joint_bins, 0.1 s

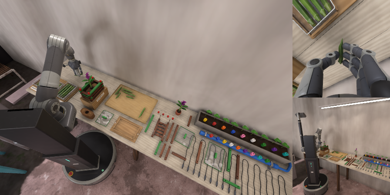R joints 16 54 27 88 -45 54 -10, 675 31 98, 0 0 -100, 95 32 0, 9, tips 0 -17 176, 30 12 178, 0 15 178, -30 16 178. Torso joints 837. Base. Camera -421 -517 1139, 57 -11 -81, -10 -99 6

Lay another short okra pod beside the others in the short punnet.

119 129 129 127 126 130 125 0 128 128 128 128 128 128 128 128 128 128 128 128 128 128 128 128
